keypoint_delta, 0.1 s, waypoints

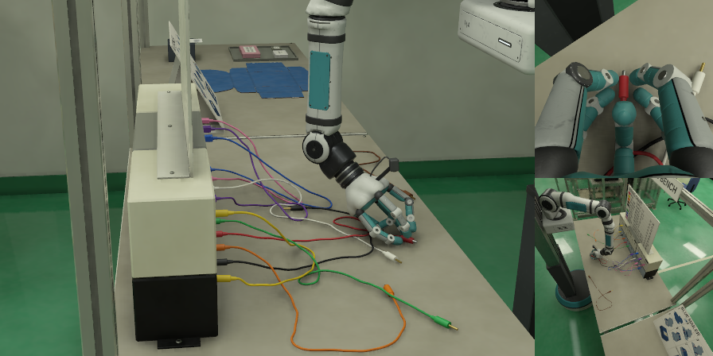R 283 701 1547, 65 65 -40, -76 62 -22, 27, tips 0 -24 146, 23 -8 147, 14 14 147, 13 -17 93, -17 -8 147. Base. Camera 716, 0 35 94, 100 0 0

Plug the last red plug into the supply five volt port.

R502503500495504498501498501t500500500i499500500m488500500r500500500l504511500 B500500500
